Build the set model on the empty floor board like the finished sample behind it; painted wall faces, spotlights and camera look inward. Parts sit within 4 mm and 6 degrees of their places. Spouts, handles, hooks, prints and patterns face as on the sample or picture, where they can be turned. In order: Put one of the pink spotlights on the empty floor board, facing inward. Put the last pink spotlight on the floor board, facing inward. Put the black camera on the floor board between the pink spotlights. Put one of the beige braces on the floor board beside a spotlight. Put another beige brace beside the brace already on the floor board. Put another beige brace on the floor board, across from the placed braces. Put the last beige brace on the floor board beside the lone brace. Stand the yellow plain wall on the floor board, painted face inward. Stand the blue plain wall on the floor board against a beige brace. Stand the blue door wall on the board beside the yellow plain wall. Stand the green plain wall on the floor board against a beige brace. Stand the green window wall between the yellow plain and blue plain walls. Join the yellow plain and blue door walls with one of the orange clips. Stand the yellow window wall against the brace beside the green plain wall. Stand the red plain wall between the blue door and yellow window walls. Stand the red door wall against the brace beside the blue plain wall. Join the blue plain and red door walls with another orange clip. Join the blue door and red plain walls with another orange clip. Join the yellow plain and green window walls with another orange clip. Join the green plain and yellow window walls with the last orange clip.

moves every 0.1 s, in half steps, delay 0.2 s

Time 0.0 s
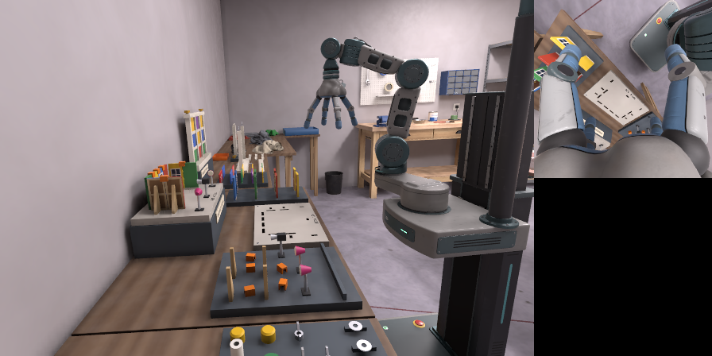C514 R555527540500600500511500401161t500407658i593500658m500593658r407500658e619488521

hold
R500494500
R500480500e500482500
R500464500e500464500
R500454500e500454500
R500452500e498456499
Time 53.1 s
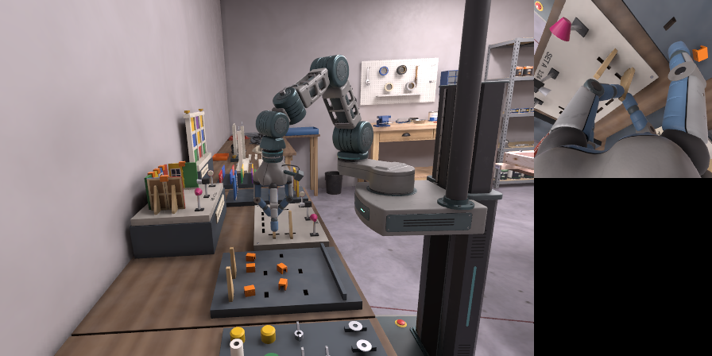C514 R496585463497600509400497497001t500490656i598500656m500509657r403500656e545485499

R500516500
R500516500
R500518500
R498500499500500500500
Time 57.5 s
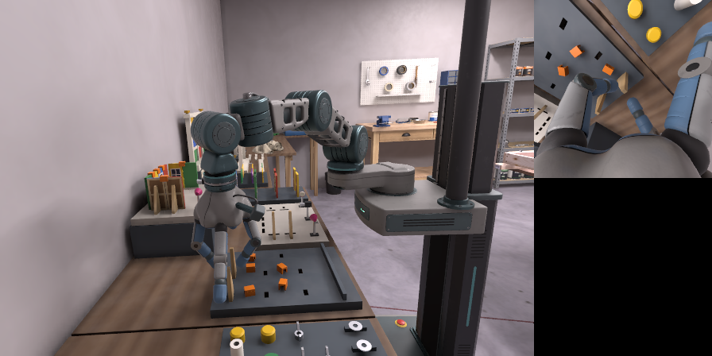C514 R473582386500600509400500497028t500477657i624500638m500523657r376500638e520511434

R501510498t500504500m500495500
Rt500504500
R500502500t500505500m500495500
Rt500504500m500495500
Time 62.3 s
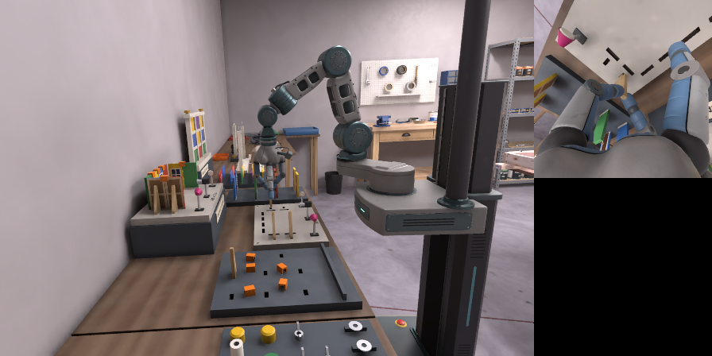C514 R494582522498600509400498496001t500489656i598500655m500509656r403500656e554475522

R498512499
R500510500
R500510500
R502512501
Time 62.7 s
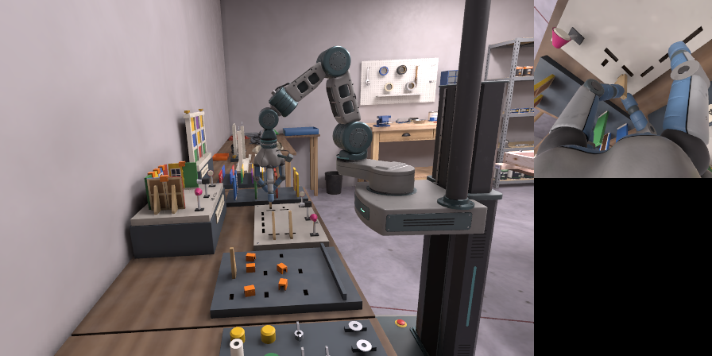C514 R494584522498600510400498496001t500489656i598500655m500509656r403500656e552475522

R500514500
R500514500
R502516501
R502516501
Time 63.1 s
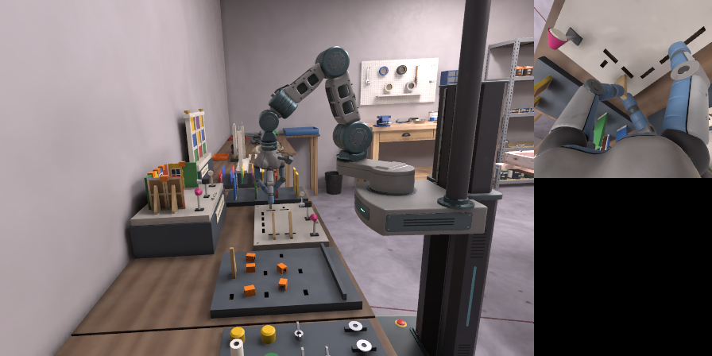C514 R494586522497599510400498496001t500490656i598500655m500509656r403500656e551475522

R502518501e493508503
R500500500
hold
R498502499500500500500
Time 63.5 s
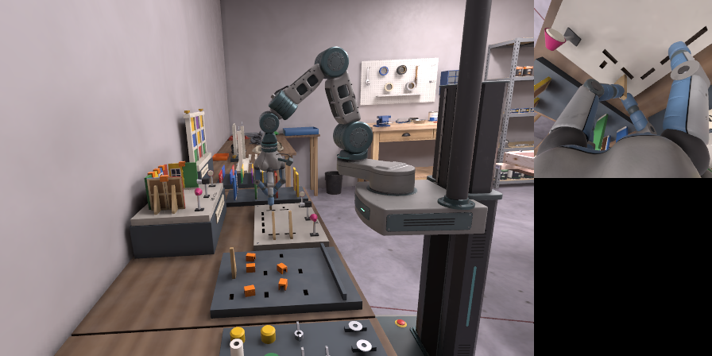C514 R494587522497599510400497496001t500490656i598500655m500509656r403500656e551476522

hold
hold
hold
R500500500t500515491m500476484
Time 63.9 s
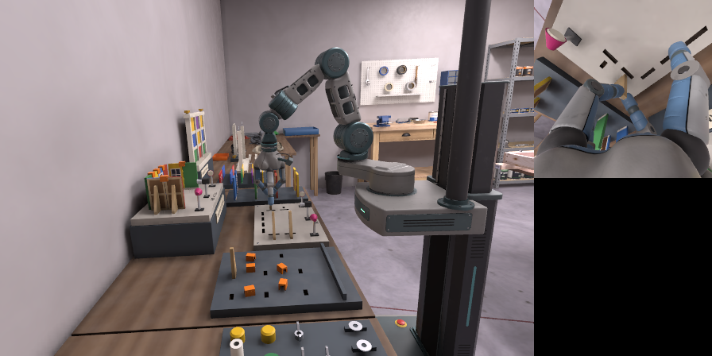C514 R494586522497599510400498496001t500489656i598500655m500509656r403500656e551476522

R500498500t500503499m500496498
Rt500498500m500502500
Rt500496500m500503500
R500498500t500492500i505500498m500508500r495500498
R500496500t500488500i515500492m500513499r486500492
R500482500t500491501i518500489m500511500r485500491
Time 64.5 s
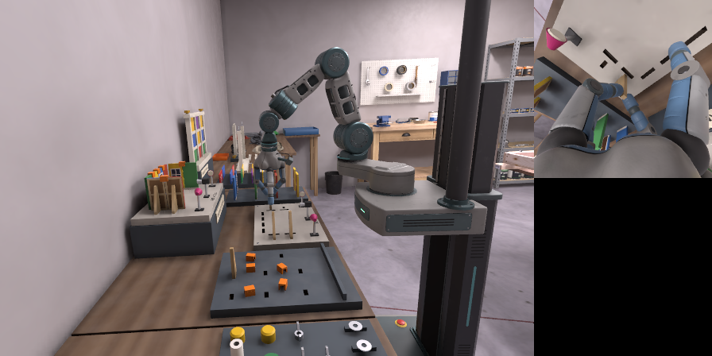C514 R494586522497599510400498496007t500487656i598500655m500512657r403500656e551476522

R501468496i517500489m500506500r485500491
R495466475t500499501i513500490m500502501r487500491
R488470449i509500492r489500492
R482480418i506500495r492500493
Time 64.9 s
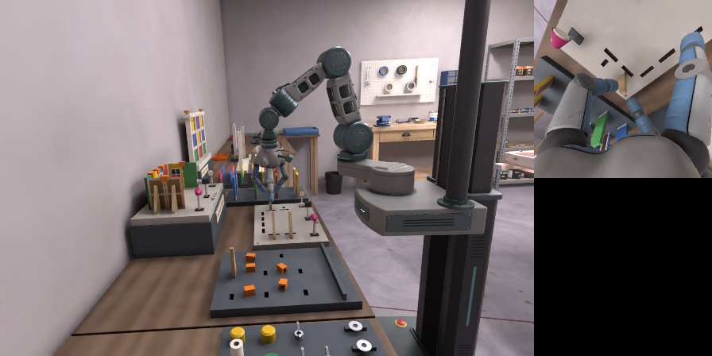C514 R494581521497599510400497496029t500476657i616500645m500523657r387500647e554475522

R480486400498500499500
R479492390497500498500i502500498r497500497
R478494389496500499500
R478496389496500499500
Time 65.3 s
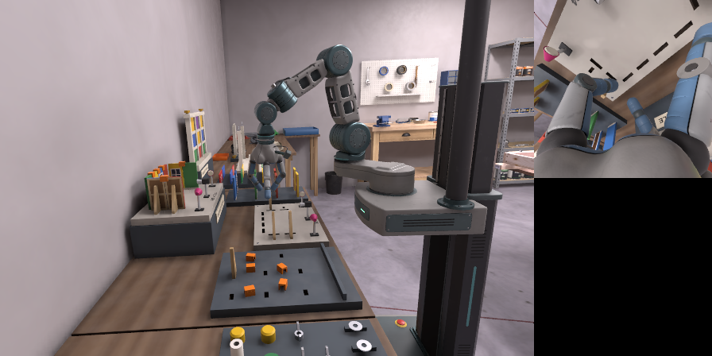C514 R491577504498600509400498496029t500476657i623500639m500524658r377500639e550475515

R478498389
R478500389496500499500
R478500389
R477500391496500499500
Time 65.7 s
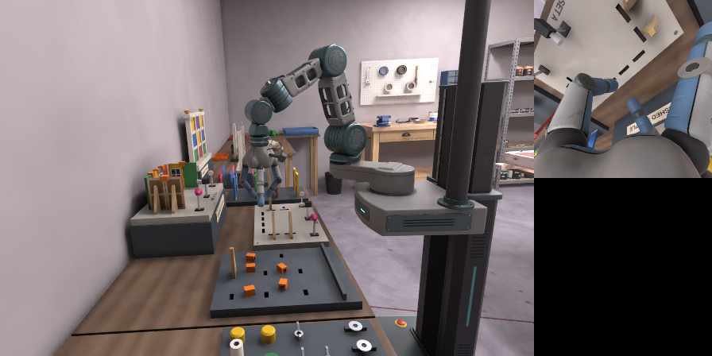C514 R487577483498600507400498497029t500476657i624500638m500524658r376500639e544476506

R477500391496500499500
R478502389496500499500
R479502390
R478502389496500499500
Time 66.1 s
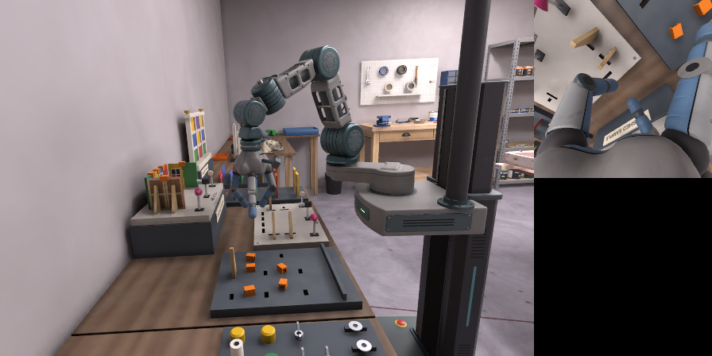C514 R481577456499600504400499497029t500476657i624500638m500524658r376500639e533480489

R477502391
R477504391496500499500
R479506390
R479508395496500502500
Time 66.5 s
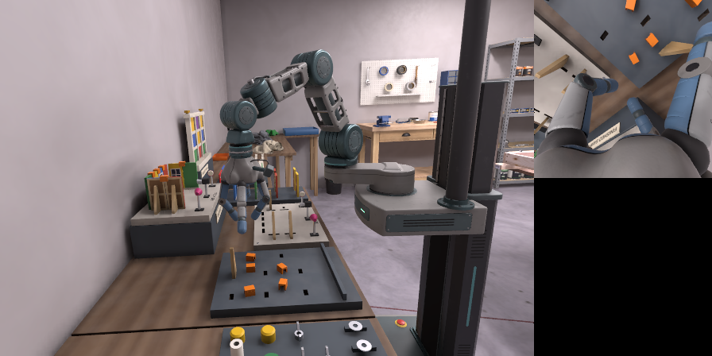C514 R477577433500600503400500497029t500476657i624500638m500524658r376500639e526486473

R480512403496500502500
R486516431
R492518458
R497512483
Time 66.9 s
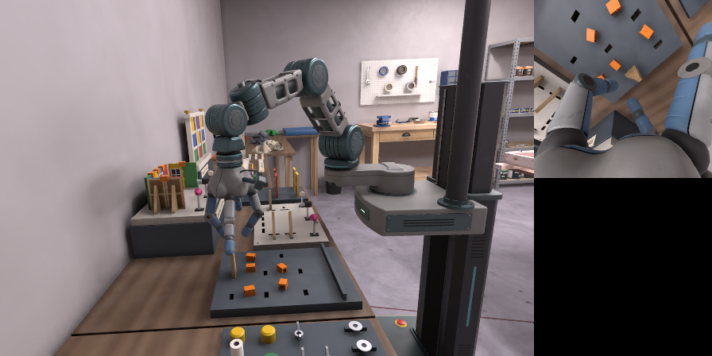C514 R473579411500600501400500497029t500476657i624500638m500524658r376500639e521493458

R499504494
hold
hold
hold
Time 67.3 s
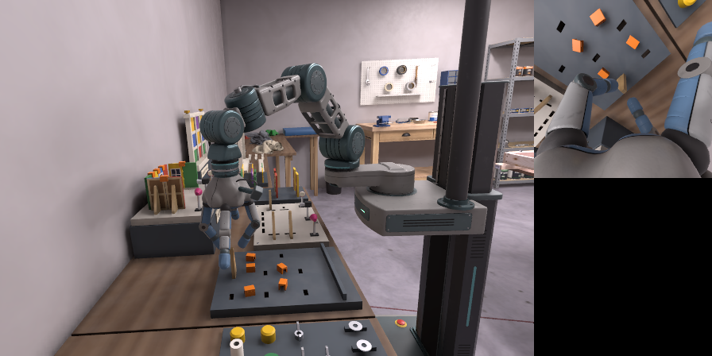C514 R472581407500600500400500497029t500476657i624500638m500524658r376500639e520494456

R501508503t500505500m500495500
R499516504498502499500
R499520502t500505500m500495500
R499518502t500505500m500495500
R500512500t500505500m500495500
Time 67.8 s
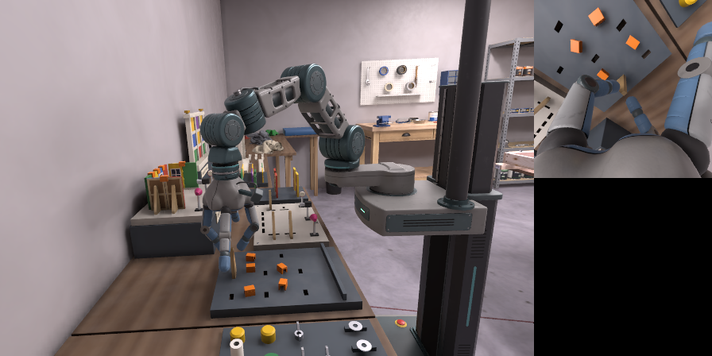C514 R472584408500600500400500498020t500481657i624500638m500520658r376500639e519495457

R500506500t500505500m500495500
Rt500505500m500495500
Rt500505500m500495500
Rt500505500m500495500
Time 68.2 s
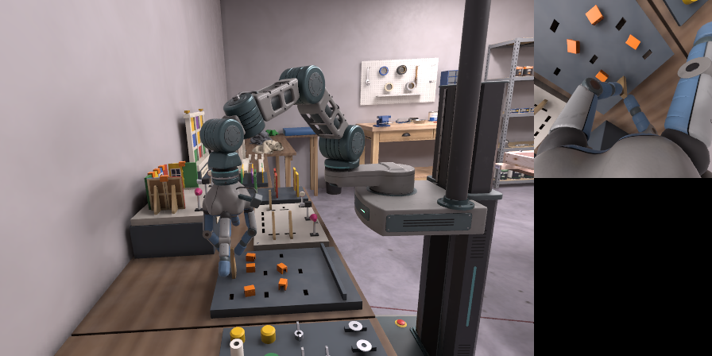C514 R472586408500600500400500498009t500487658i624500638m500514658r376500639e519495456

R502498501t500501499m500498499
R502488501t500510494i499500501m500483490r501500501
R502476501t500520486i495500504m500469477r504500504
R501462506t500527481i493500506m500461468r507500506
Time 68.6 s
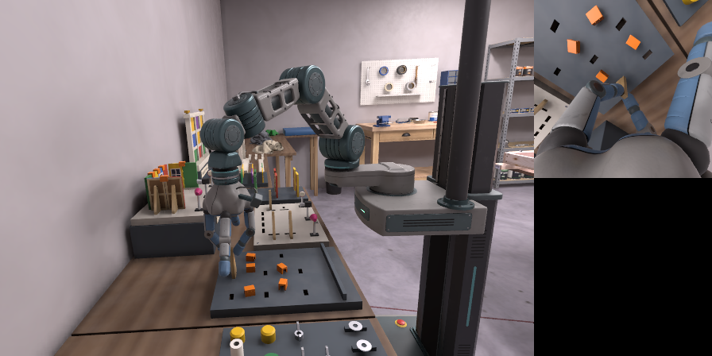C514 R472586408500600500400500498006t500488658i624500638m500513658r376500639e519495456

R503454514t500525482i493500506r507500506
R511454541i493500505r507500506e517474543
R522464568i493500505r507500505e524466564
R528474591i493500505r507500505
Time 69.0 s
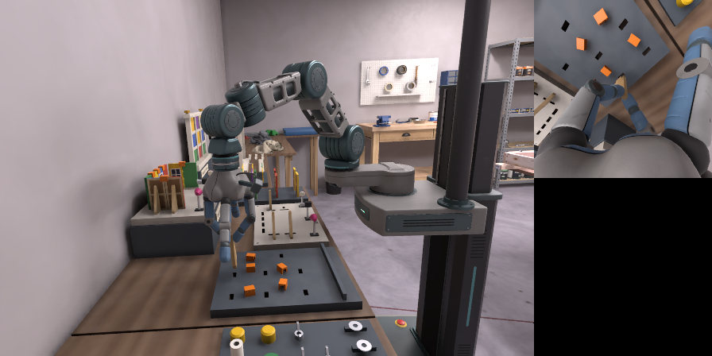C514 R473576411500600499400500498001t500491656i617500645m500511657r384500645e522491461

R531484598i493500505
R532490600i493500505r507500504
R531494602i493500504r506500504
R531496602501498498500
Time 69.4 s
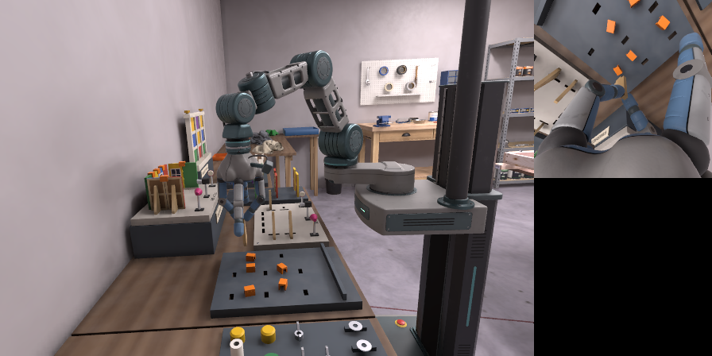C514 R478573429500600499400500498001t500491656i609500650m500511657r390500649e527484474

R532500600i497500502r505500503
R532500600i496500502r502500501
R531502602
R531504602t500524483i498500501r501500500
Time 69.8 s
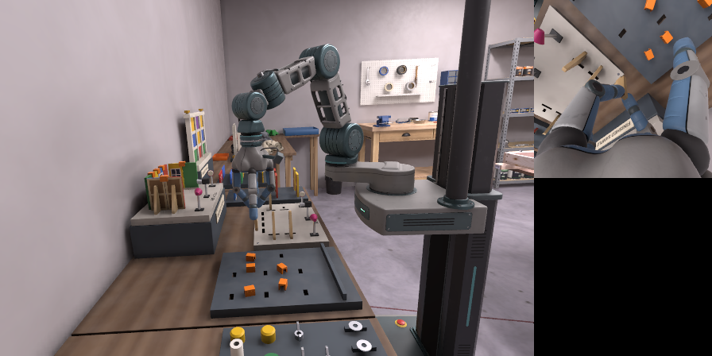C514 R485572450500600499400500497001t500491656i604500653m500511657r396500653e536478490

R531504602i498500501r502500501
R532504600
R532504600r503500501
R532504600
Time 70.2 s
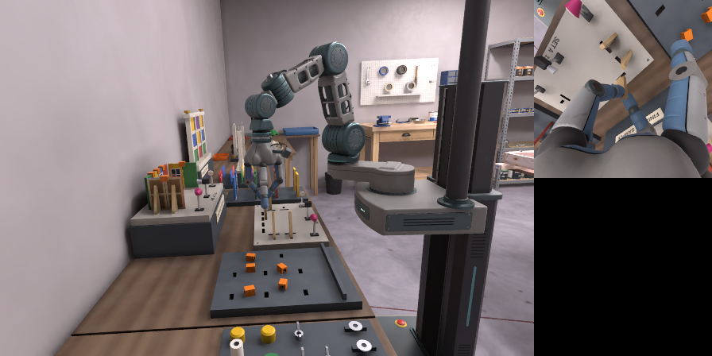C514 R492573475500600499400500497001t500491656i600500655m500511657r398500654e548474507

R532506600501498498500
R531508602i499500500r503500501
R531508602
R532508600
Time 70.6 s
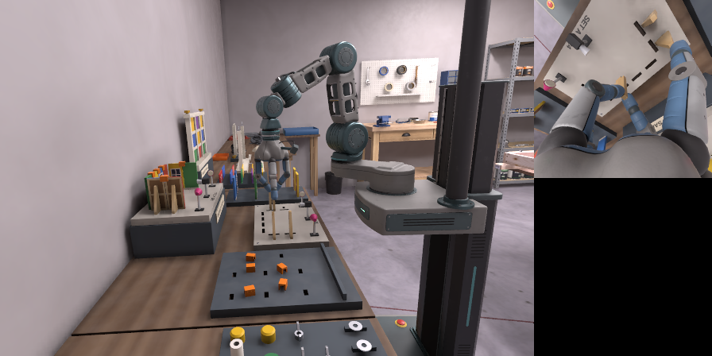C514 R498574494500600499400500496001t500491656i600500655m500511657r401500655e555473515

R531510598i498500501
R528514588e528502533
R522518575
R514522548
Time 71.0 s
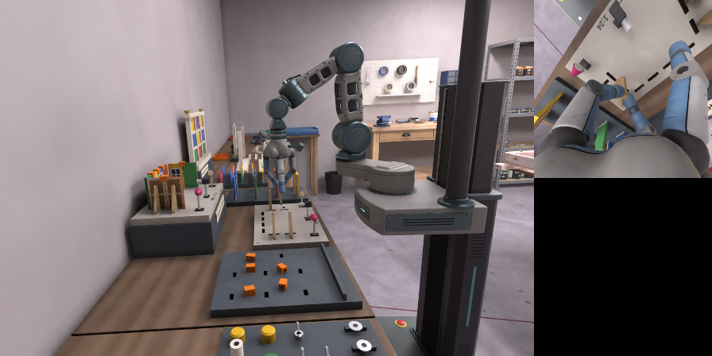C514 R505577517501600499400501496001t500491656i598500656m500511657r402500655e565473525

R506526521
R501518503
hold
hold
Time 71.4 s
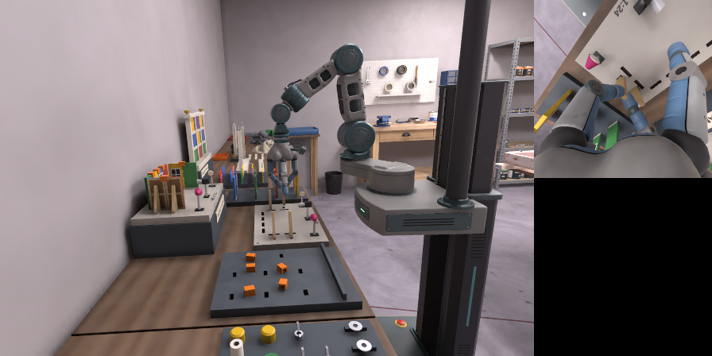C514 R507581523501600499400501496001t500491656i597500656m500511657r402500655e565473527

hold
hold
R500502500501500503500
R501504498503498507500
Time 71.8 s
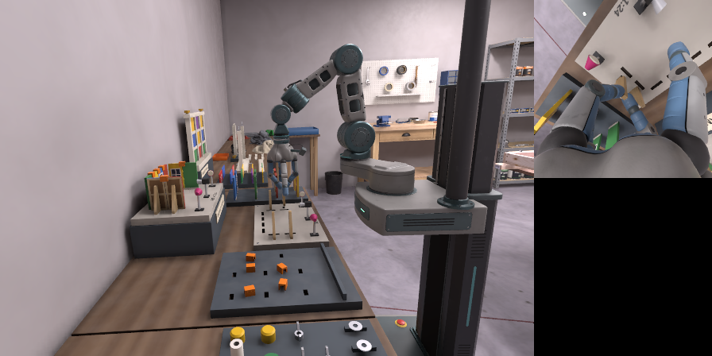C514 R507581523501600500400501496001t500491656i597500656m500511657r402500655e564473527

R501506498503498507500
R501508498
R500510500
R500512500
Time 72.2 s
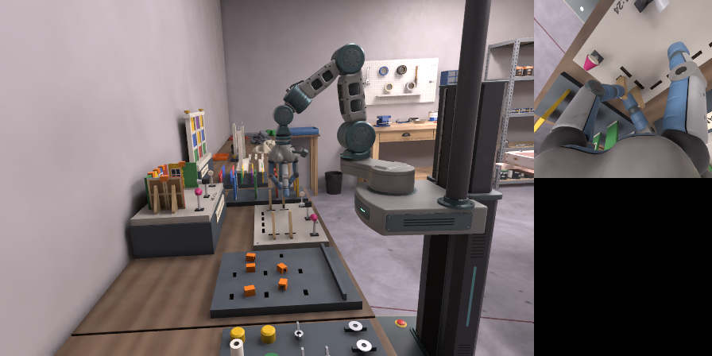C514 R507582523497600501400497495001t500491656i597500656m500511657r402500655e566473527

R501512498t500524484m500462468
R501512498
R500512500
R499514502
